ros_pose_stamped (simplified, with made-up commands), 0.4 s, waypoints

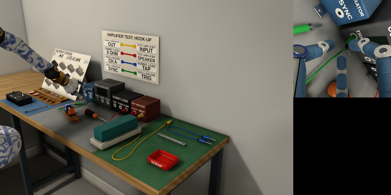R 630 276 80, 71 15 -69, 51 -78 36, 27, tips 0 -22 146, 18 10 145, -19 10 146. Base. Camera 110 -1204 631, 51 79 -35, 84 -55 -1
pose: {position: {x: 0.6305, y: 0.2756, z: 0.0801}, orientation: {x: 0.859, y: 0.326, z: 0.391, w: 0.059}}
gripper: {position: 0.0268}
thumb: {thumb_x: 0.0000, thumb_y: -0.0219, thumb_z: 0.1461}
index: {index_x: 0.0183, index_y: 0.0102, index_z: 0.1455}
middle: {middle_x: -0.0189, middle_y: 0.0098, middle_z: 0.1462}
base: {forward: 0.0000, left: 0.0000, turn_left: 0.000}

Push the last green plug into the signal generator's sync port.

pose: {position: {x: 0.5803, y: 0.3191, z: 0.0625}, orientation: {x: 0.884, y: 0.254, z: 0.382, w: 0.092}}
gripper: {position: 0.0290}
thumb: {thumb_x: 0.0000, thumb_y: -0.0221, thumb_z: 0.1461}
index: {index_x: 0.0192, index_y: 0.0104, index_z: 0.1456}
middle: {middle_x: -0.0193, middle_y: 0.0106, middle_z: 0.1464}
base: {forward: 0.0002, left: 0.0001, turn_left: 0.000}
